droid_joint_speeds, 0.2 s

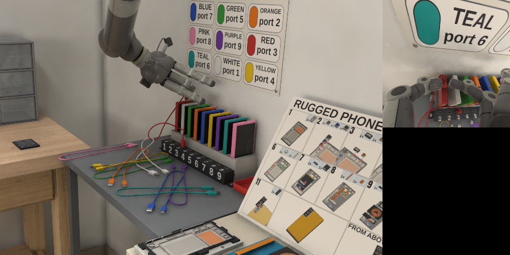R joints 33 76 57 91 64 -75 35, 844 -58 192, 71 -40 -58, -41 -90 13, 16, tips 0 -20 157, 30 121 160, 0 19 161, -30 124 158. Torso joints 916. Base. Camera -263 -810 473, 80 53 -29, 56 -83 4

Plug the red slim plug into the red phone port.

[0.13, -0.04, 0.06, -0.01, 0.01, 0.38, -0.34, 0.90, 0.000, 0.000, 0.000, 0.000, 0.005, 0.000, 0.000, 0.000, 0.000, 0.000, 0.000, 0.000, 0.000, 0.000, 0.000, 0.00]
